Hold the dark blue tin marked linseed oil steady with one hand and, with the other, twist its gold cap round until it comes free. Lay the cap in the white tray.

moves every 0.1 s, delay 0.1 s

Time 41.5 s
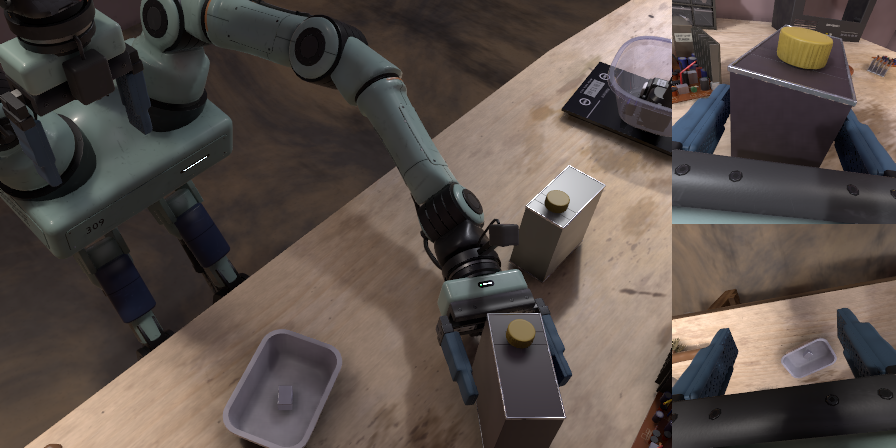C548 R443618376500600500569500572094e388582422 L551668337521510403402500479094e500644457

hold
L500501500500500500460
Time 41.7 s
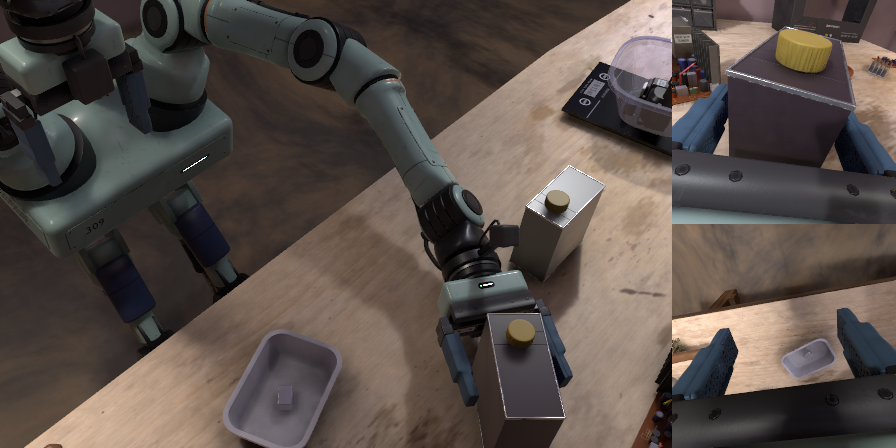C548 R443618376500600500569500572094e388582422 L551668337521510403402500479094e500644456

L500500500500500500460
L500500500500500500460
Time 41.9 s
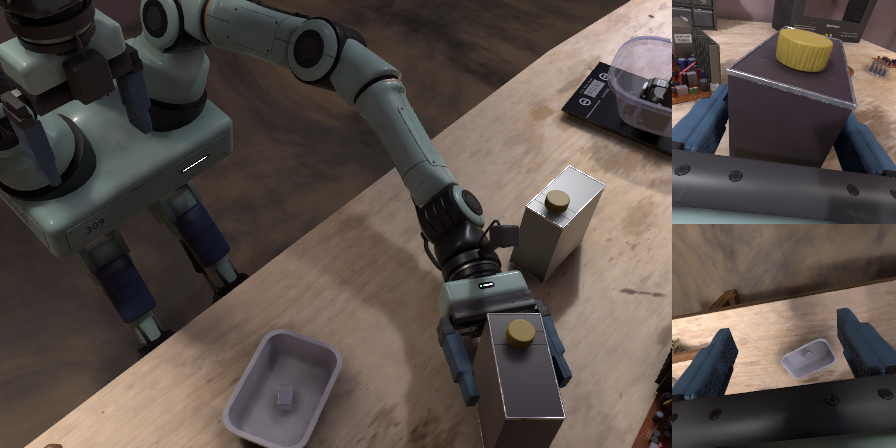C548 R443618376500600500569500572094e388582422 L551668337521510403402500479077e500644456

L501500501500500500490
L500500500500500500490
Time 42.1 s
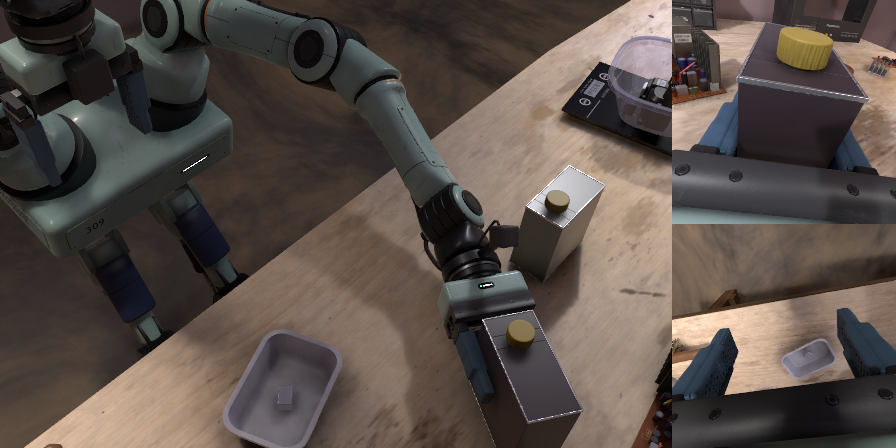C548 R443618376500600500569500572094e388582422 L551668337521510403402500479060e500644456

L500500500500500500490
L500500500500500500490
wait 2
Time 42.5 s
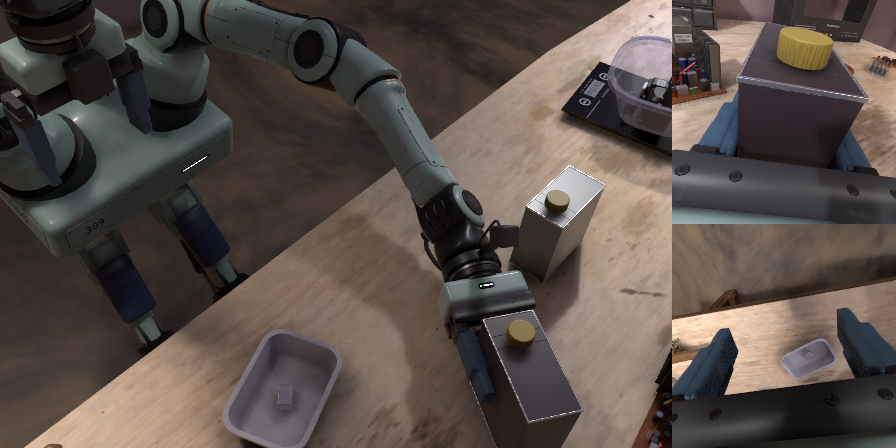C548 R443618376500600500569500572094e388582422 L551668337521510403402500479060e500644456

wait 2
R506503502500509500500 L494493507
R514507504500520500500 L486488515500501500500
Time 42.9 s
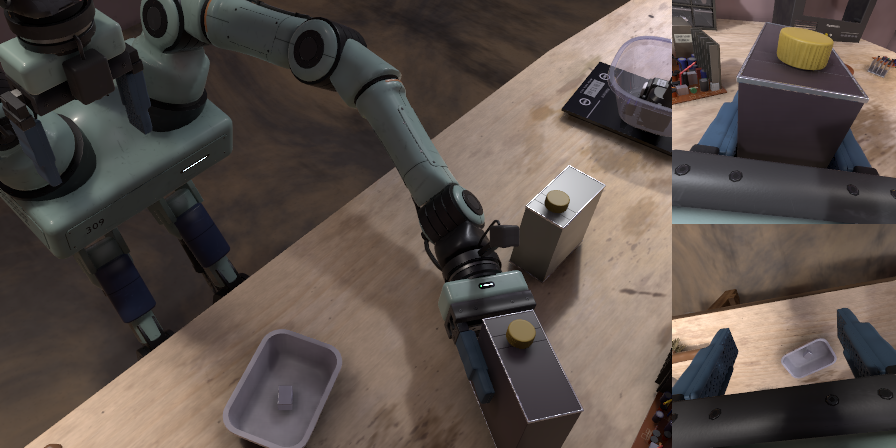C548 R443618376500600500569500572094e388582422 L551668337521510403402500479060e500644456

R522511507500532500500 L475486527500505500500
R527513509500540500500 L466492537500509500500
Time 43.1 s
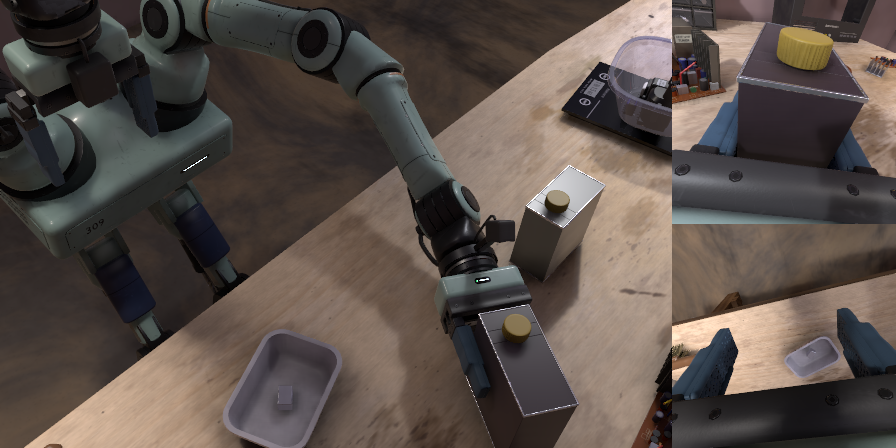C548 R445619377500600500576500565094e390582424 L549666339521510403402500479060e502641460

R529515509500544500500 L460497543500511500500
R530515509500545500500 L457499545500512500500
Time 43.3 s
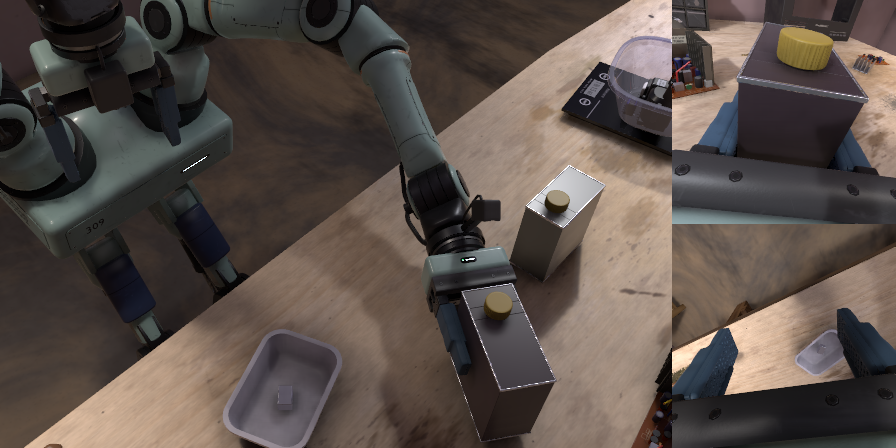C548 R449622379500600500589500545094e395582426 L544664345517510402401500483060e504634467

R530515509500545500500 L455499545500512500500
R530515509500545500500e535510518 L454500545500513500500
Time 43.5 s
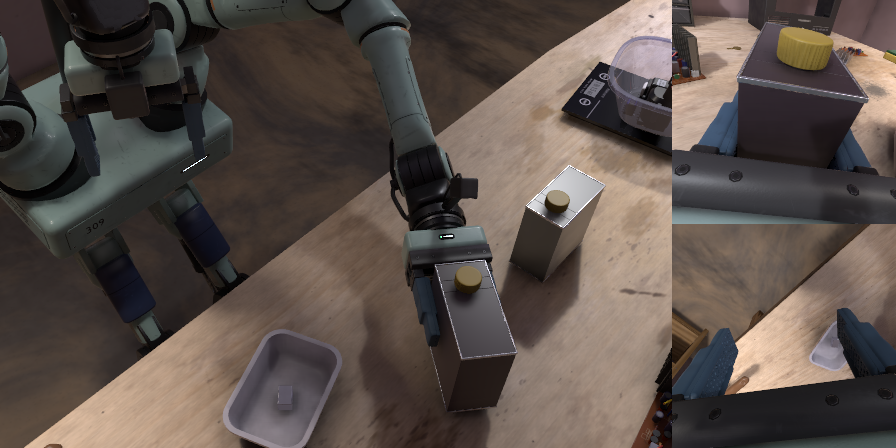C548 R455624380500600500598500518094e402583430 L536664354510511401401500490060e505627475

R530515510500545500500e535512517 L453500543500513500500
R531516510499545500500e534514516 L452500542500513500500
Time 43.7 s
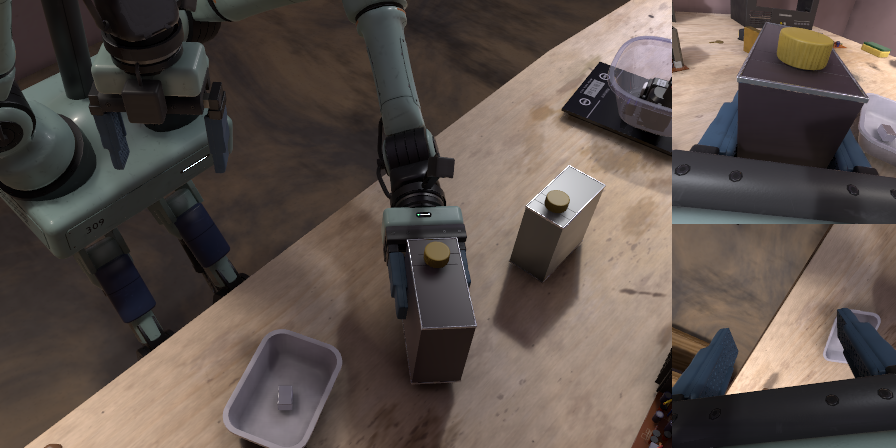C548 R460627382500600500599501489094e408585432 L528664362503511401400500497060e505621482

R533517510500545500500e533517513 L451500540500513500500
R534517510500545499460e533519511 L450500539500512500500
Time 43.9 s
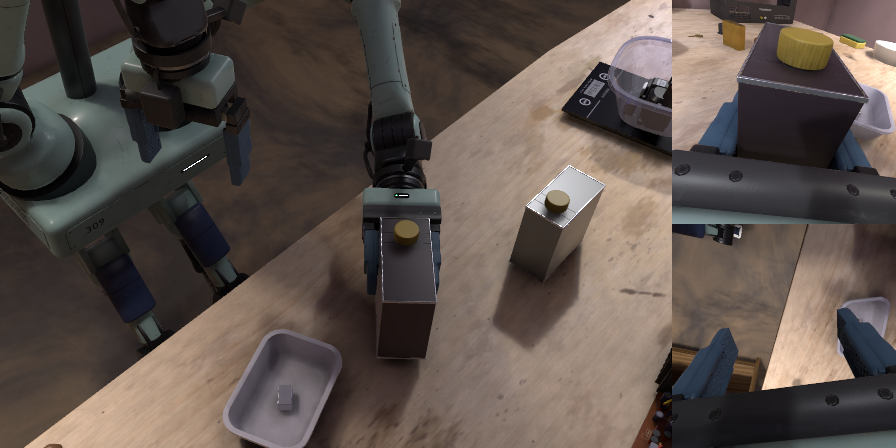C548 R468631384499600500589501455094e418589436 L517664372493511401400500507060e503614490

R536518511500545499460 L456502534500511500500
R538519512500545500470 L464505528500509501500
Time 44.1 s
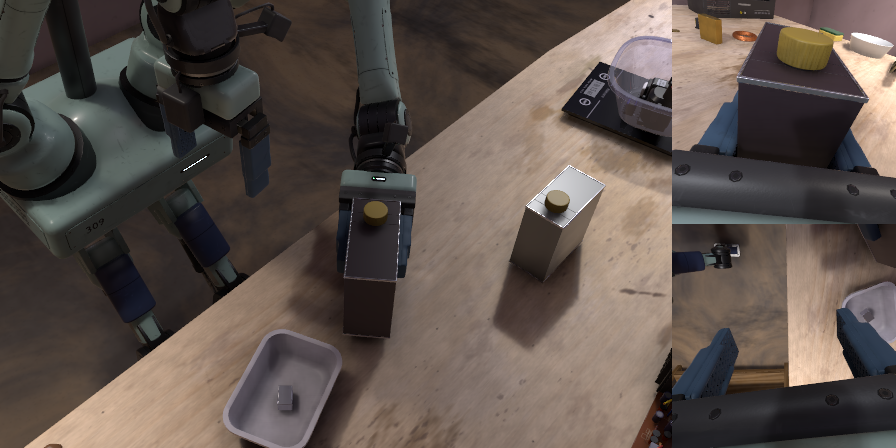C548 R474634386500600500573500431064e424593438 L508664379486511402401500514060e501610494

R540520513500545500500 L475509520
R542521512500545500500 L483511514
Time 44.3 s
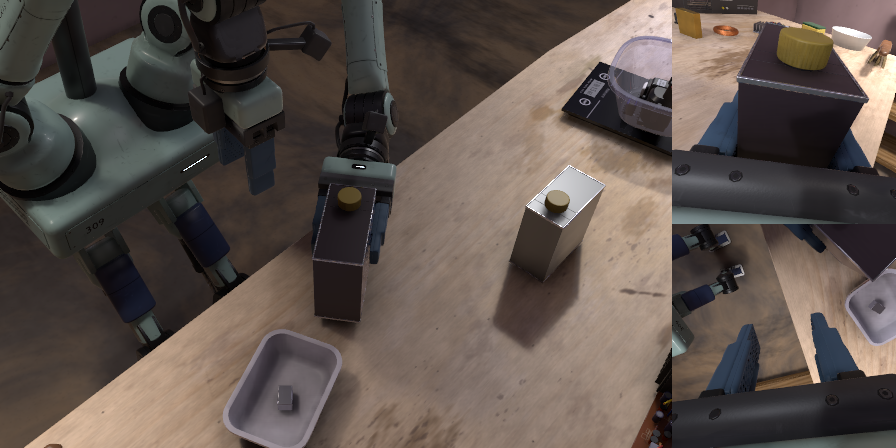C548 R479637388500600500556500417050e427595438 L504665383482511402402500518060e501609495

R541521512500545500500 L492509507500501500500
R540520512500544500500 L497504503
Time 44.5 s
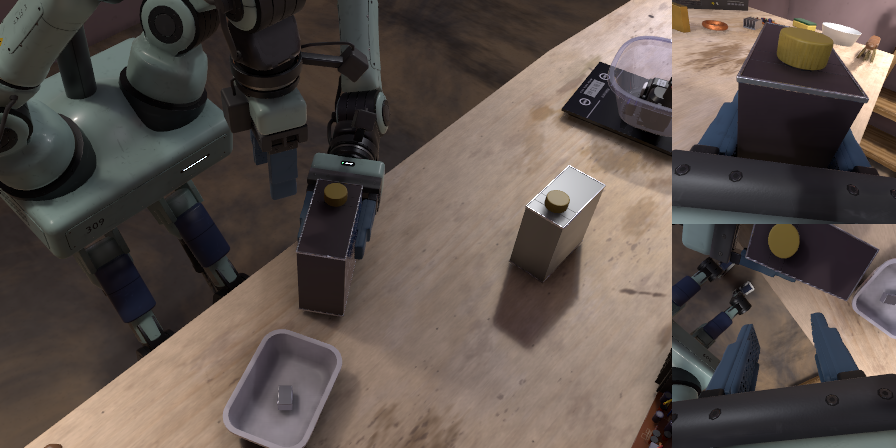C548 R487640390500600500531500405050e433601438 L500667386480511403402500520060e501609496

R533517511500537499500
R525513508500527499500
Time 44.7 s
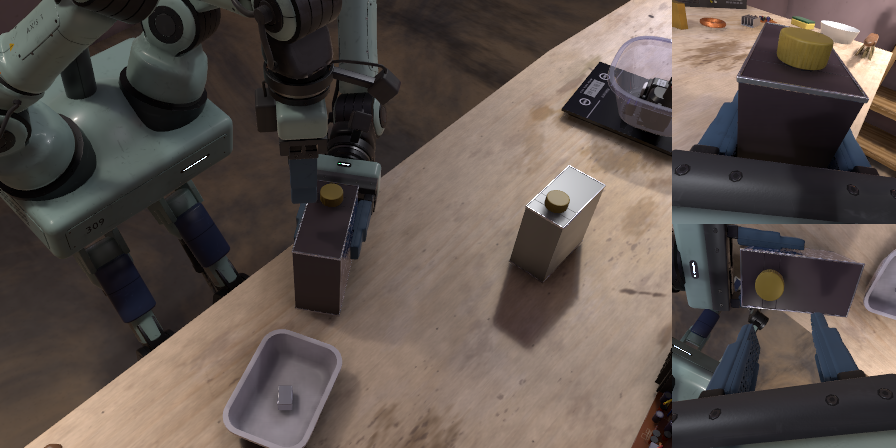C548 R494644392499600500503500400050e439606437 L499668386480511403402500520060e501609496

R513507504500515499500
R505503501500507500500
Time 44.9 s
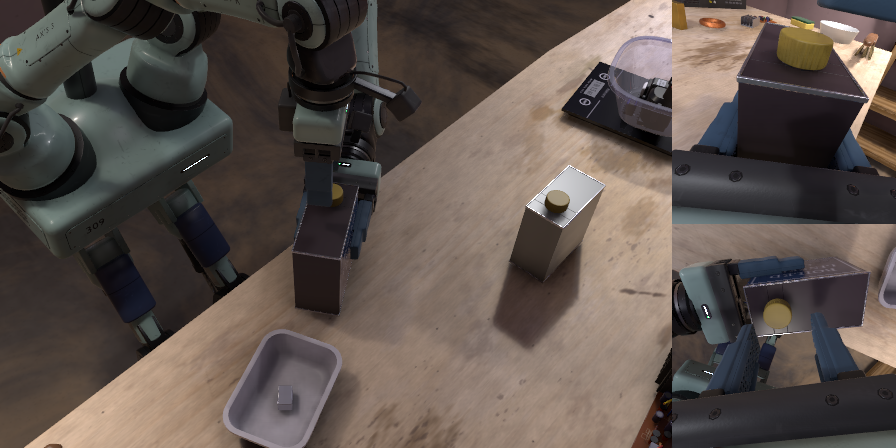C548 R499647394500600500484500401050e442610436 L499668386480511403402500520060e501609496

hold
R500500500
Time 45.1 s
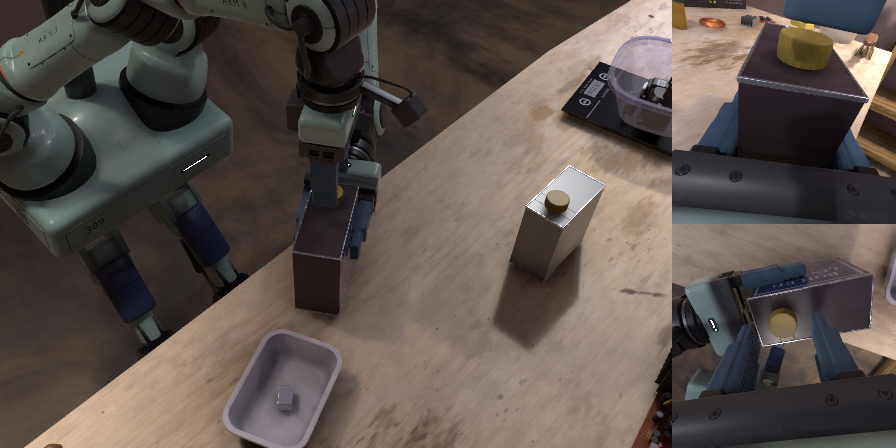C548 R501648394500600500478500402050e442611435 L499668386480511403402500520060e501609496

hold
R500500500500500500494
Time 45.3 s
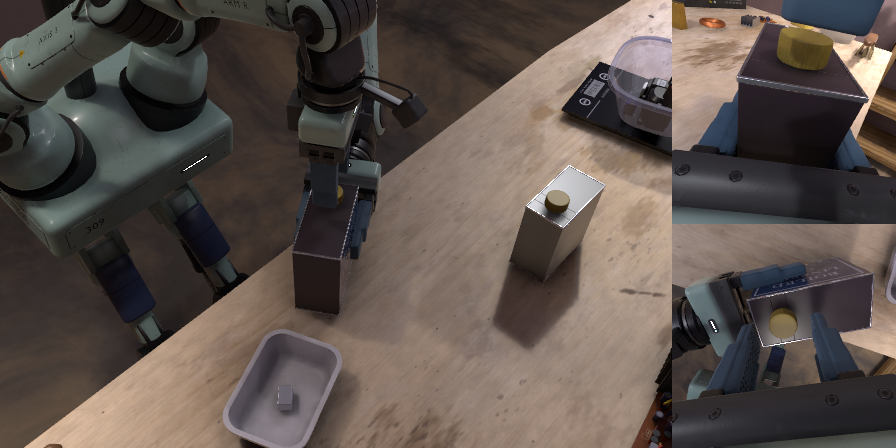C548 R501648394500600500478500403050e442611435 L499668386480511403402500520060e501609496

R500506500500505500500
R501512501500510500500
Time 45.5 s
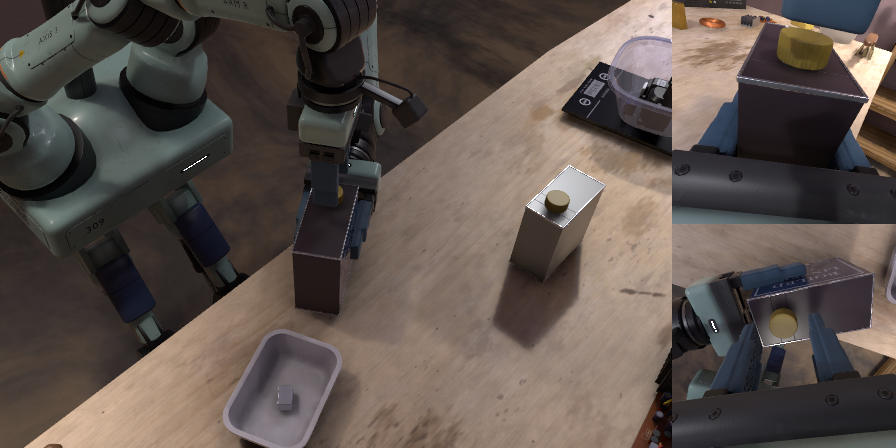C548 R501648394500600500477500403044e442611435 L499668386480511403402500520060e501609496

R501517501500513500500
R501516501500512500500
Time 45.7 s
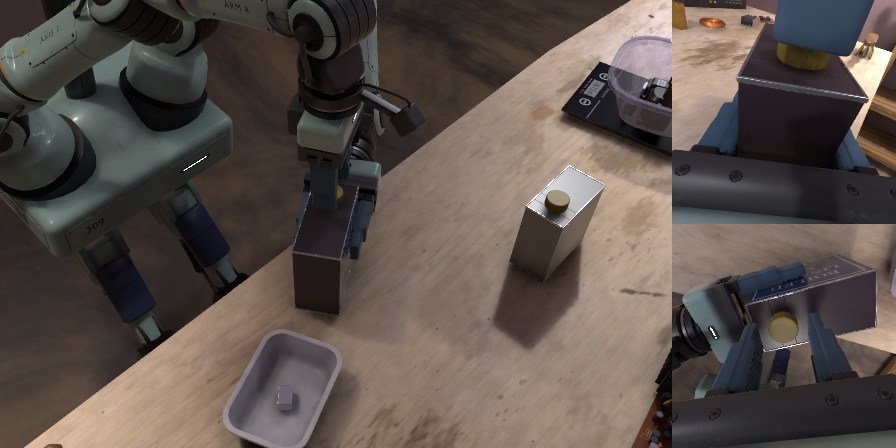C548 R501650394500600500470500405044e443611436 L499668386480511403402500520060e501609496

R500511500500508500500
hold
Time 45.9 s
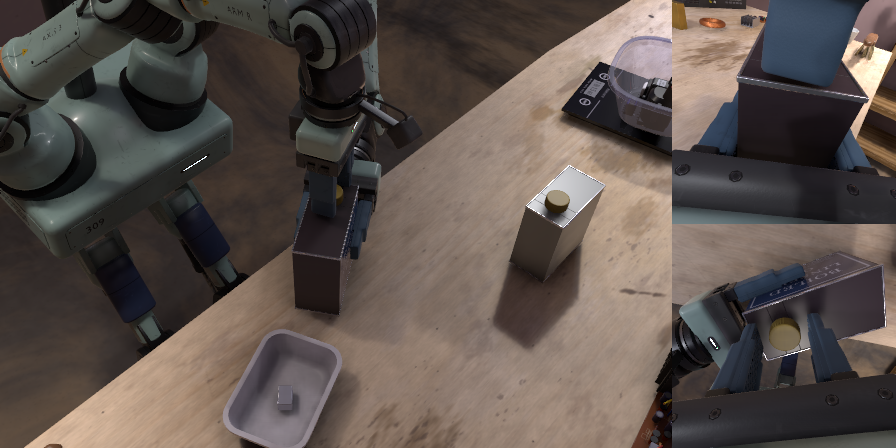C548 R501653394500600501463500407044e443612438 L499668386480511403402500520060e501609496

hold
hold
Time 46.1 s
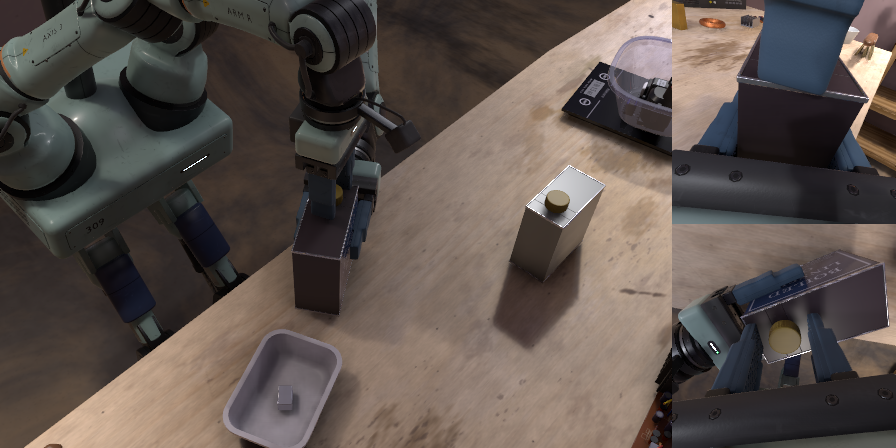C548 R501654394500600500462500408044e443612439 L499668386480510403402500520060e501609496

R500501500500500500460
R500501500500500500460
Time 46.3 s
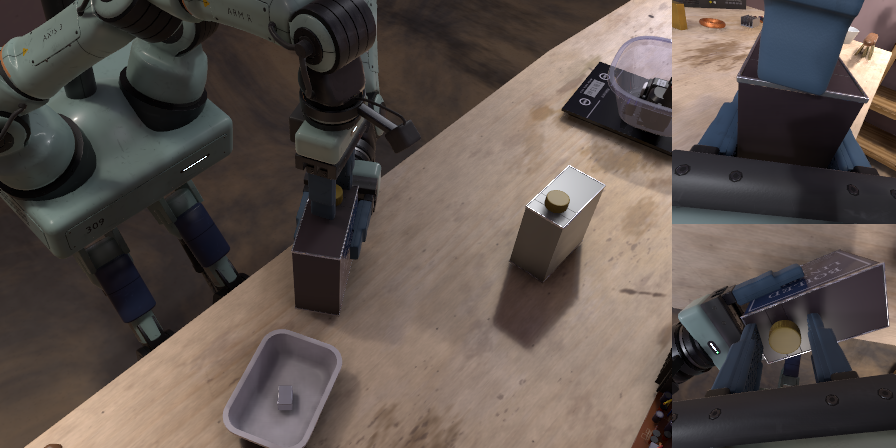C548 R501654394500600500462500408041e443612439 L499668386480510403402500520060e501609496

R500501501500500500473
hold
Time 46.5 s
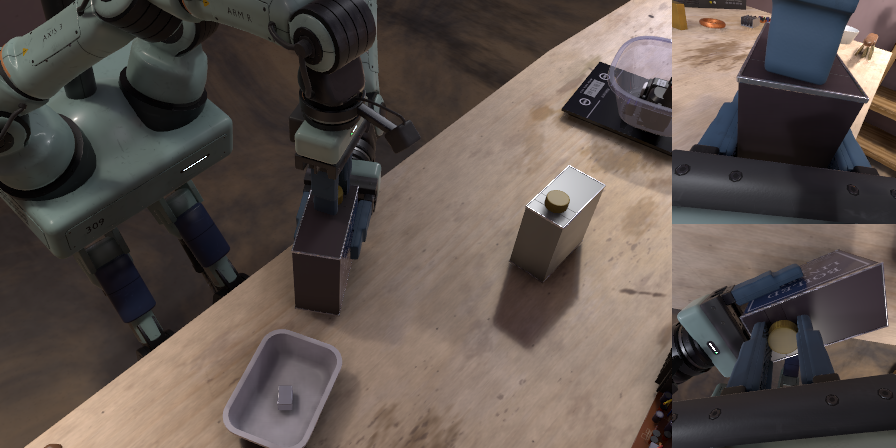C548 R501654394500600500461500408026e443612439 L499668387480510403402500520060e501610496

R500501500500488500500
R500501500500465500500e499499499
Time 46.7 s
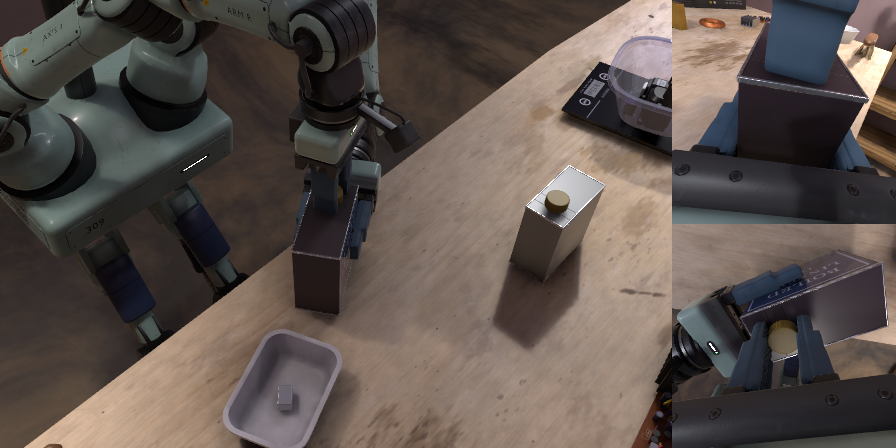C548 R501654394500600500462500408026e443612439 L499668387480510403402500520060e501610496

R500501500500445500500
R501501500500434500500
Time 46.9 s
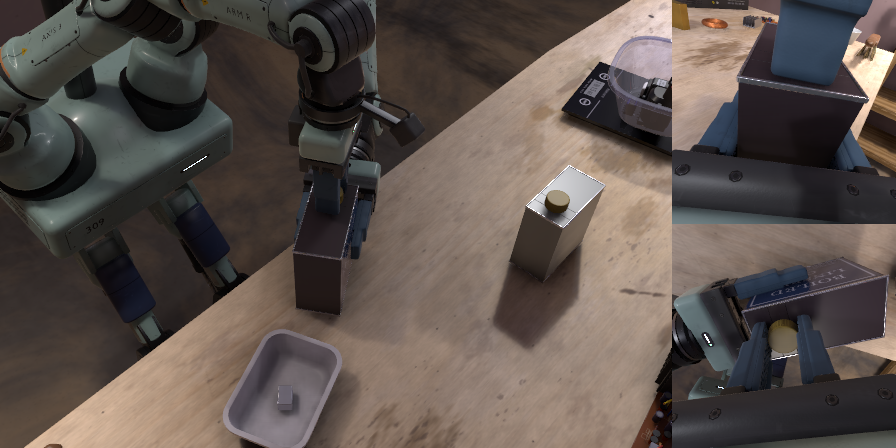C548 R501654394500600500484500401027e443611439 L499668386481510402402500519060e501609496

R501501500500445500500
R500501500500467500500
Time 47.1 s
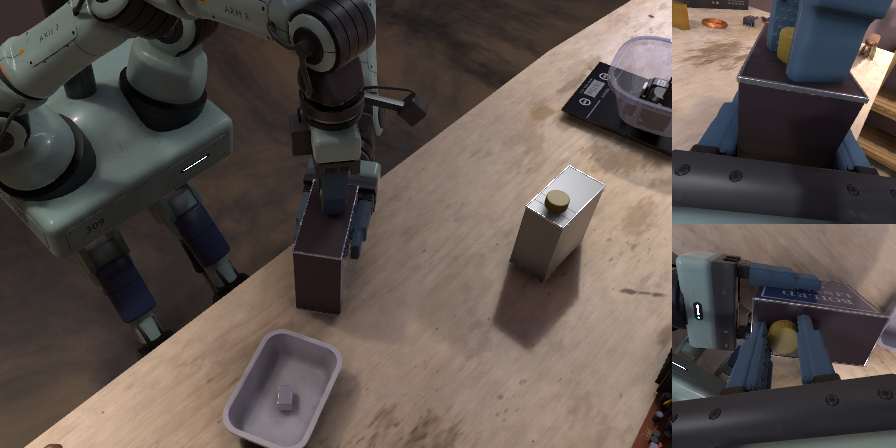C548 R501654394500600500524500403027e442611438 L499668386481510402402500519060e501609496

L499500500
R500501500
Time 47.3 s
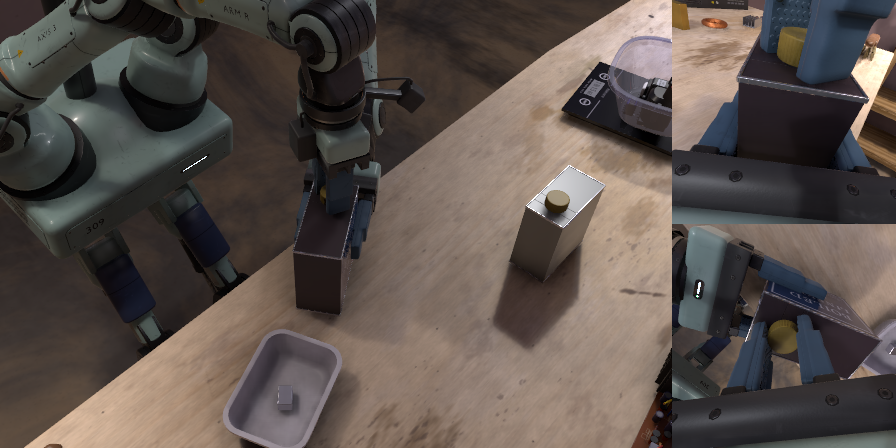C548 R501654394500600500541500409027e442610437 L499668387481510402402500520060e501609497

hold
hold
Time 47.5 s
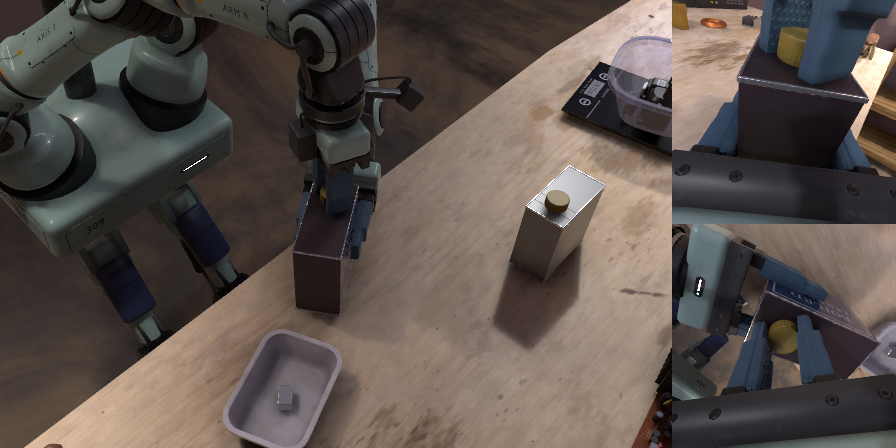C548 R501654394500600500542500409026e441609437 L499668387480510403402500520060e501609496

R500501500500477500500
R500501500500454500500e498497498
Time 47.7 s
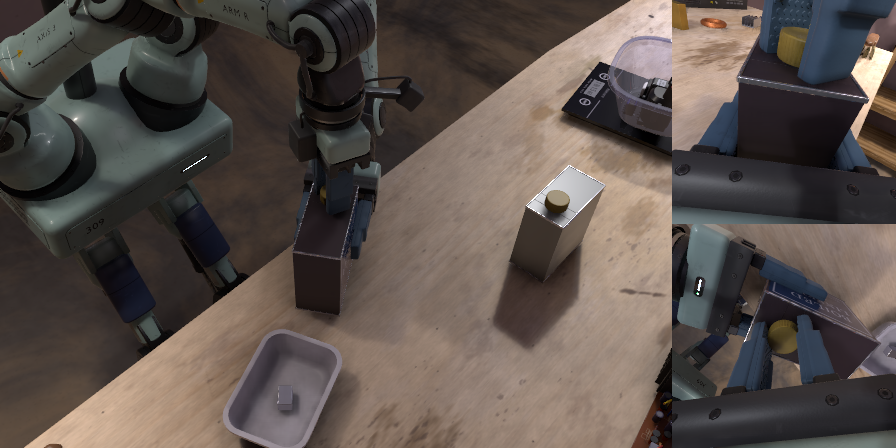C548 R501654394500600500543500410026e441610437 L499668387480510403402500520060e501609496

R500501500500437500500
R500501500500435500500
